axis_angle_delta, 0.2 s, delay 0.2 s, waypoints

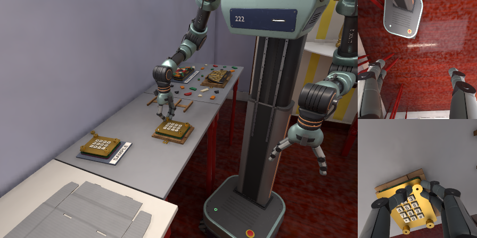R 259 -368 53, 0 0 -100, -100 2 0, 15, tips 0 -18 145, 12 15 146, -12 13 147. L 263 250 115, 0 0 -100, -21 98 0, 126, tips 0 75 145, 12 -74 147, -12 -74 147. Base. Camera 875 346 621, -60 -61 -53, -69 72 -6

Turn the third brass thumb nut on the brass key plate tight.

right position: 0.0 0.0 0.0; rotation: 0.00 0.00 -1.00 31.7; gripper: 0.0; thumb: 0.0 1.4 -0.5; index: 0.0 -0.8 -0.3; middle: 0.0 -0.7 -0.3
left position: 0.0 0.0 0.0
base: -0.1 0.0 0.0
